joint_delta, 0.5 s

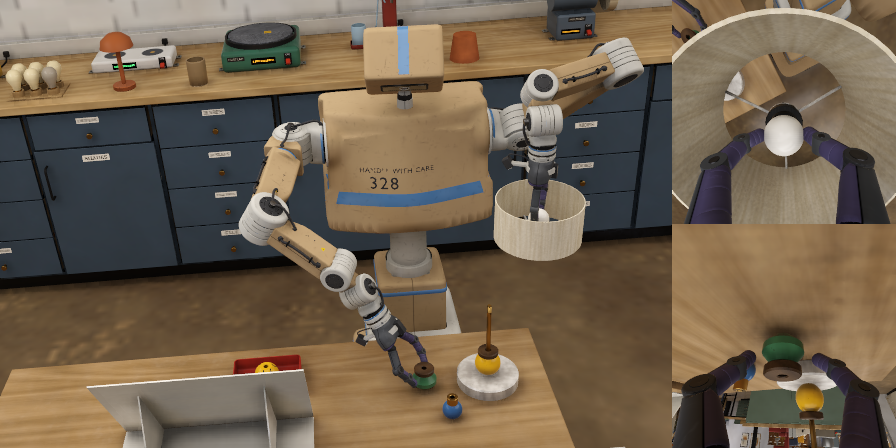R joints 86 18 -120 92 -23 -9 2, 433 -28 45, 22 52 -83, -92 40 1, 65, tips 0 -41 146, 0 41 146. L joints 152 44 -114 135 -74 43 154, 265 275 332, 0 -1 -100, -91 42 0, 40, tips 0 29 146, 0 -28 147. Torso joints 494. Base. Camera 1934 -184 1328, -86 0 -51, 4 100 -7

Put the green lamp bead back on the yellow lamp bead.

R473473499452512504487485t500504500i500490500 L501500500500500501499485t500482494i500525492 B500500500
